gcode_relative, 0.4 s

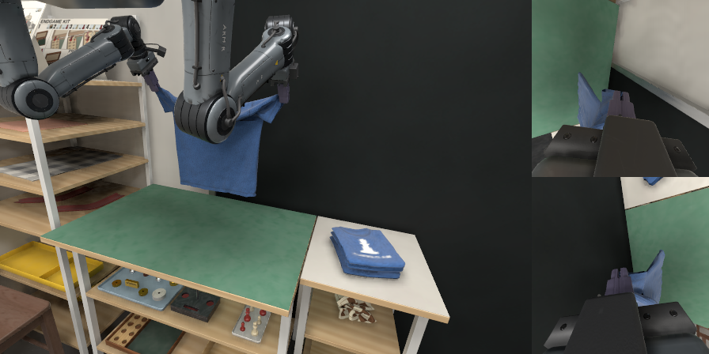R 500 -251 535, 56 0 -83, -83 0 -56, 3. L 501 250 536, 56 0 -83, 83 0 56, 3. Base. Camera -373 -460 571, 91 26 -33, 30 -95 7

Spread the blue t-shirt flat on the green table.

T1 G91 G1 X8.4 Y-0.3 Z-0.2 A0.0 B-0.7 C0.0 S0.7
T2 G91 G1 X7.8 Y0.3 Z-0.1 A0.0 B0.0 C0.0 S0.0
